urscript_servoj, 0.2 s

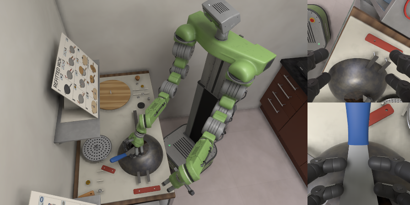R joints -24 3 65 36 17 -90 136, 647 12 124, 49 5 -87, 8 -100 -1, 23, tips 18 -20 129, 18 19 130, -18 26 129, -18 -27 130. L joints 20 24 72 13 130 153 -80, 580 319 232, -1 -25 -97, 100 -3 0, 78, tips 18 47 147, 18 -47 147, -18 -47 147, -18 46 147. Torso joints 740. Base. Camera 912 538 1327, -40 -48 -78, -79 61 2
servoj([-0.4224, 0.0446, 1.1330, 0.6305, 0.2936, -1.5640, 2.3741]) # right
rq_move(208) # right
set_thumb([0.018, -0.020, 0.129]) # right
set_index([0.018, 0.019, 0.130]) # right
set_middle([-0.018, 0.026, 0.129]) # right
set_ring([-0.018, -0.027, 0.130]) # right
servoj([0.3510, 0.4229, 1.2627, 0.2337, 2.2752, 2.6654, -1.3995]) # left
rq_move(97) # left
set_thumb([0.018, 0.047, 0.147]) # left
set_index([0.018, -0.047, 0.147]) # left
set_middle([-0.018, -0.047, 0.147]) # left
set_ring([-0.018, 0.046, 0.147]) # left
set_torso([0.740])
set_base([0.000, 0.000, 0.0000])

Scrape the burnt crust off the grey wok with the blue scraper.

servoj([-0.4543, -0.1401, 1.2450, 0.7342, 0.2946, -1.6114, 2.4177]) # right
rq_move(213) # right
set_thumb([0.018, -0.020, 0.130]) # right
set_index([0.018, 0.016, 0.128]) # right
set_middle([-0.018, 0.022, 0.129]) # right
set_ring([-0.018, -0.022, 0.129]) # right
servoj([0.3509, 0.4254, 1.2580, 0.2354, 2.2768, 2.6633, -1.3979]) # left
rq_move(96) # left
set_ring([-0.018, 0.047, 0.147]) # left
set_base([0.000, 0.000, -0.0001])
